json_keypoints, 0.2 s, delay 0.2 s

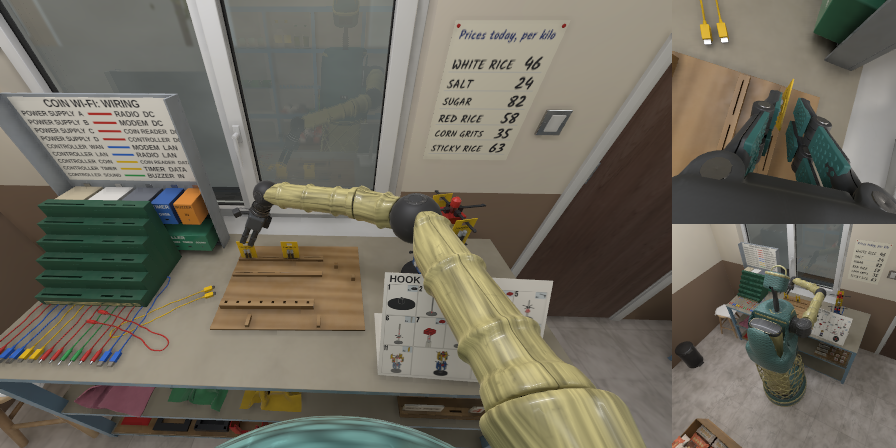R 827 345 131, 2 46 -89, 100 1 3, 18. Base. Camera 136 2 770, 78 1 -63, 1 -100 0
{"arm": {"points": [824.6, 289.0, 237.8, 808.4, 344.4, 130.8, 846.4, 344.9, 132.1]}, "base": [0.0, 0.0, 0.000]}

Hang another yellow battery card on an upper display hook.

{"arm": {"points": [824.7, 291.1, 224.9, 808.7, 346.6, 118.0, 846.7, 347.1, 119.3]}}
